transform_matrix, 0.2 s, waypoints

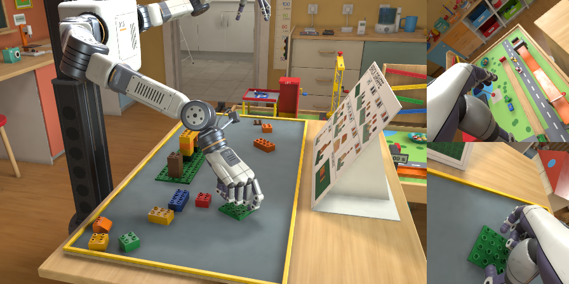R 663 -589 23, 0 0 -100, 88 -48 0, 37, tips 15 11 112, 15 82 113, 6 44 75, -10 40 66, -21 39 60. L 538 301 337, 0 0 -100, -100 0 0, 96, tips 15 12 123, 21 -106 124, 4 -106 125, -13 -107 122, -28 -104 102. Camera 807 -1339 517, -24 88 -40, 97 25 -1
right matrix: 0.477 0.879 0.001 0.663 0.879 -0.477 -0.001 -0.589 0.000 0.001 -1.000 0.023; gripper: 0.037; thumb: 0.015 0.011 0.112; index: 0.015 0.082 0.113; middle: 0.006 0.044 0.075; ring: -0.010 0.040 0.066; little: -0.021 0.039 0.060
left matrix: 0.000 -1.000 -0.001 0.538 -1.000 0.000 0.000 0.301 0.000 0.001 -1.000 0.337; gripper: 0.096; thumb: 0.015 0.012 0.123; index: 0.021 -0.106 0.124; middle: 0.004 -0.106 0.125; ring: -0.013 -0.107 0.122; little: -0.028 -0.104 0.102

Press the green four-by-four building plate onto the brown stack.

right matrix: 0.479 0.878 0.004 0.663 0.878 -0.479 -0.004 -0.590 -0.001 0.005 -1.000 0.009; thumb: 0.015 0.011 0.113; index: 0.015 0.081 0.114
left matrix: 0.000 -1.000 -0.001 0.538 -1.000 0.000 0.000 0.301 0.000 0.001 -1.000 0.336
